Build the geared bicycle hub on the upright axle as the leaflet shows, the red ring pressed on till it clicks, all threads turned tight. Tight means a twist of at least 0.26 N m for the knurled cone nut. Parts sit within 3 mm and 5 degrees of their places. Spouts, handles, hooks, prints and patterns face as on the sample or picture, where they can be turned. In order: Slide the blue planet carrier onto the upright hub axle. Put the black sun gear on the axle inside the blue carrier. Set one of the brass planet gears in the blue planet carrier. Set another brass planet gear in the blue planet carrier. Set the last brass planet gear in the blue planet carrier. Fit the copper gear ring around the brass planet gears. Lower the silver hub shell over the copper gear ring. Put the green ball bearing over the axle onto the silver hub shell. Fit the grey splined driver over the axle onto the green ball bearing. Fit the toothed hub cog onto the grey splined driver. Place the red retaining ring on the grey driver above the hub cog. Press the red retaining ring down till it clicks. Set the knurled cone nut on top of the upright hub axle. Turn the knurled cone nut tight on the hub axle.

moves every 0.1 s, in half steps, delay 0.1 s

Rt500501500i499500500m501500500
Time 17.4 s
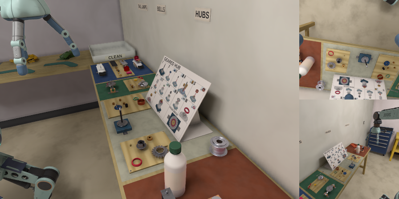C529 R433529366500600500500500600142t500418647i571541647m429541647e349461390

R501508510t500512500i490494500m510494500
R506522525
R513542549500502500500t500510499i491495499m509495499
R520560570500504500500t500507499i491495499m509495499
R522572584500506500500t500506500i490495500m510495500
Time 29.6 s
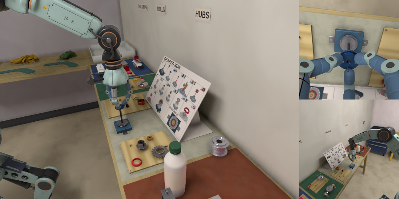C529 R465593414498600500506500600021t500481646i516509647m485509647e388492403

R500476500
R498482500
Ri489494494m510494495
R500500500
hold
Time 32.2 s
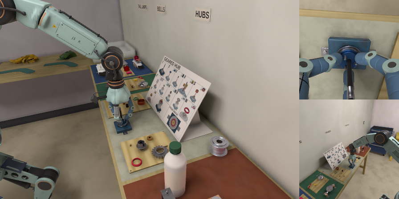C529 R465609414498600502510498599029t500477646i520511646m481511646e393499403

Ri502502500
Rt500498501
hold
hold
R500480500
R500454500500498500500t500504500i497498500m503498500
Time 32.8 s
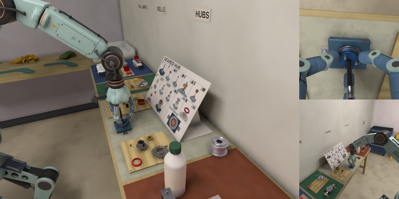C529 R465608414498600502510498599034t500474647i521512646m478512646e393498403

R498424500500488500500t500504499i497498499m504498499
R498406502500476500500t500503500i498499500m503499500
R500418512500472498500t500503499i497498499m503498499
R500442528498470498500t500501500i500500501m500500501
R503480560498464500500t500503499i497498499m503498499
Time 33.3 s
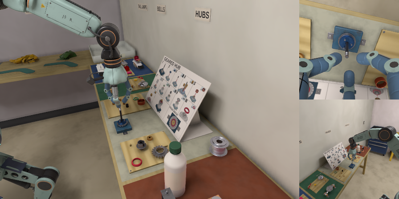C529 R465587417499600502490498599025t500479646i518510646m482510646e386489403

R504512586500454500500t500499501i501500501m499501501
R503542603500446500500
R501556603498446498500i501501501
R502564599500452498500
R503566589500462498500
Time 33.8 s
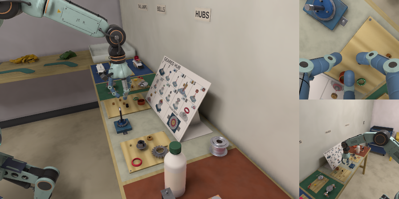C529 R465598443499600500446500584027t500479647i518511647m482511647e391499416

R503556562500476498500
R501538534500488500500
R500518514502496500500
hold
R500500500
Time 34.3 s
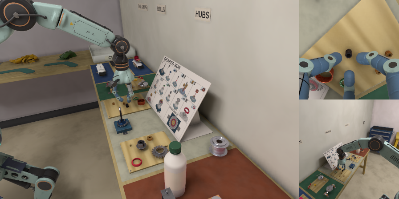C529 R465607452500600500436500577027t500479647i518511647m482511647e393506421

R500500498
R500504498
R500518498
R500532498
R500534498
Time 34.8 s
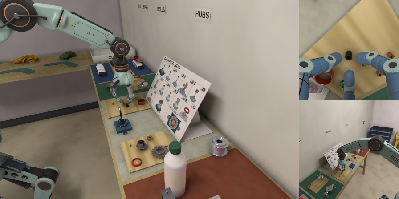C529 R465610452500600500436500577027t500479647i518511647m482511647e394507422

R500530500
R500516500
hold
hold
R500500500t500506500i496497500m505497500
hold
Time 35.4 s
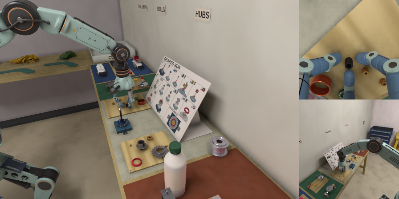C529 R465614452500600500436500577025t500480647i518510647m482510647e395509422

Rt500506500i495497500m505497500
Rt500506500i495497500m505497500
Rt500506500i495498500m505497500
Rt500506500i495497500m505497500
Rt500502499i497499499m501499499
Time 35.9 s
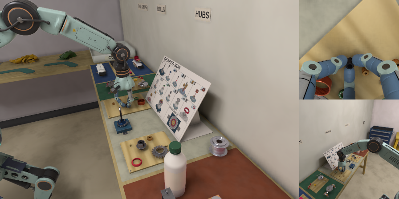C529 R465614452500600500436500577009t500489648i512507647m489507648e395509422

Rt500504498i495497497m505497497
Rt500507496i491495494m510494494
Rt500508495i490494494m512493493
Rt500508496m511494494
hold
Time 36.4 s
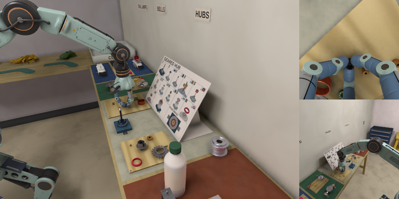C529 R465614452500600500436500577006t500490646i511505646m489506647e395509422

Rt500507497i490496495
hold
hold
R500488500
R499474496
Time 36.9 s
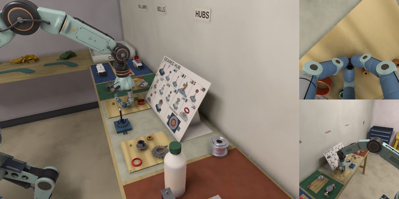C529 R465614452500600500436500577006t500490646i510506646m489506647e395509422

R499456478500504500500
R500442456500508500500
R500432433500514500500
R498430417500518500500
R497434408500520502500
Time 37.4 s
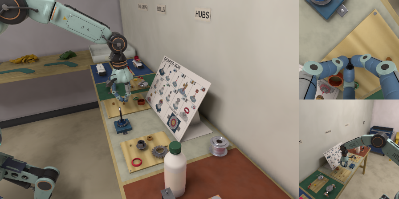C529 R465598438500600501444500583006t500490646i510506646m489506647e390497414

R496440406500522502500
R499450407498518500500
R498460415498514500500
R499478439
R501496464500504500500
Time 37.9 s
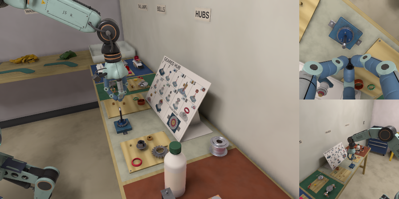C529 R465586415500600501457500590006t500490646i510506646m489506647e386488403

R500502484
R499502496m512495494
R500500500
hold
R500502500
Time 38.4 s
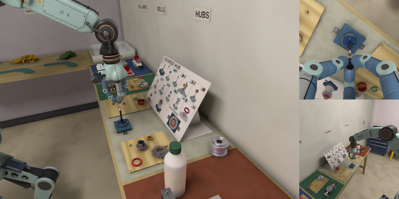C529 R465586413500600501458500591006t500490646i511506646m490506647e386488402

R500514500
R500524500
R500526500
R500520500
R500516500
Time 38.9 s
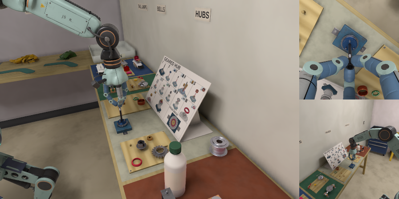C529 R465591413500600500458500591006t500491646i511506646m490506647e387490402

R500514500
R500508500
hold
R500500500t500506497i489497495
hold
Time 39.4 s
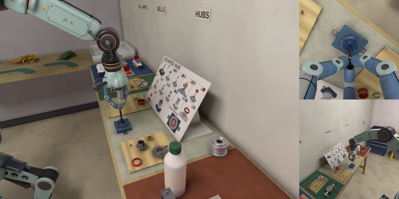C529 R465593413500600500458500591006t500491646i510506646m490506647e388491402

R500504500
R500518500
R500538500
R500554500
R500562500
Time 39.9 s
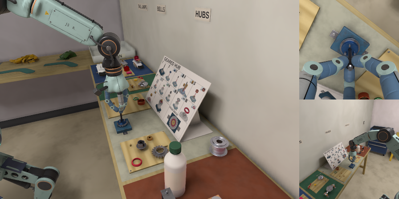C529 R465601413500600500458500591007t500491646i510507647m490506647e390494403

R500550500
R500532500t500505498i492497496m509496495
R500512500500500500500t500502500i497499499m503499499
Rt500499500i501501500m499501500
R500500500t500497500i503502500m497502500
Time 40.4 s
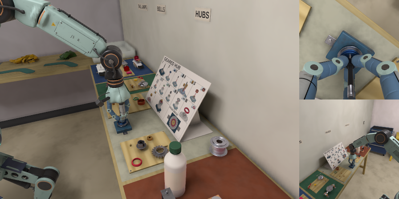C529 R465608413500600500458500591009t500490647i511507647m489507647e393498403

Rt500495499i504502499m496502499
Rt500492499i506503499m495503499
Rt500494500i503501500m497501500
hold
hold
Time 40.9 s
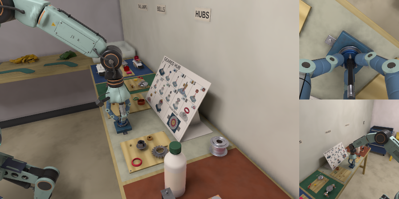C529 R465608413500600500458500591021t500481647i516510646m484509647e393498403

hold
R500482500
R500460500
R500436500500496500500
R500422502500490500500t500497500i503501500m498501500
R497428510500488500500
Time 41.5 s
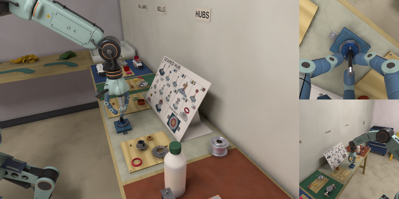C529 R465596413500600500454500589022t500481647i517510647m483509647e388492402

R496446525500488502500m498501500
R496472555498486502500i501501500
R494498584498480500500
R492518600500476500500
R491532602500474500500
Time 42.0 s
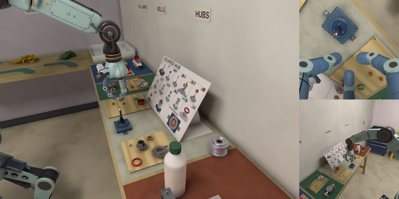C529 R463590431500600500440500580027t500479647i519511647m482510647e387491410

R491544602500474500500
R490550600502476500500
R491554588502480500500
R495556574502486500500
R495548551500492500500
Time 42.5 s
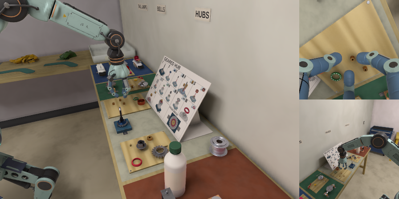C529 R461604456500600500425500567027t500479647i519511647m482511647e390501423

R498536527500496500500
R499518508
hold
hold
hold
R502516500
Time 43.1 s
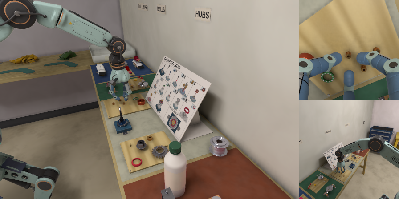C529 R460608459499600500424500565027t500479647i519511647m482511647e391504425

R502530500
R500532500
R500526500
R500516500
hold
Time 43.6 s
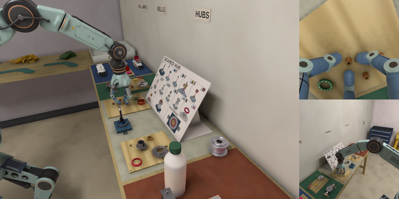C529 R460615459499600500424500565027t500479647i519511647m482511647e393508426

hold
Rt500505500i496498500m504498500
hold
Rt500505500i496498500m504497500
Rt500505500i496497500m504497500
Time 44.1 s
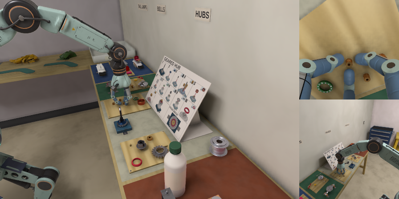C529 R460615459500600500424500565018t500483647i515509647m485509647e393508426

Rt500505500i496497500m504497500
Rt500505500i496497500m504498500
Rt500505500i495498500m505498500
Rt500505500i495498500m505498500
Rt500501499i498499499m502499499
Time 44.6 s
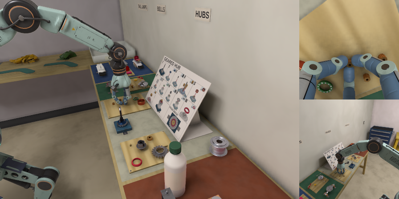C529 R460615459500600500424500565007t500490647i511506647m490506647e393508426

Rt500504497i494497496m506497496
hold
hold
hold
R500486500
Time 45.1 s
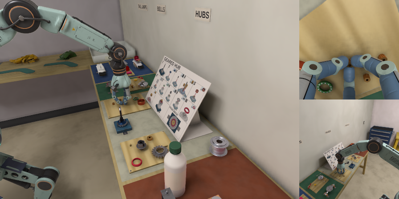C529 R460615459500600500424500565006t500490646i510506646m490506646e393508426

R500468498500502500500
R498442486502514498500
R495424468504532497500
R489418441506550497500
R486426417508564499500
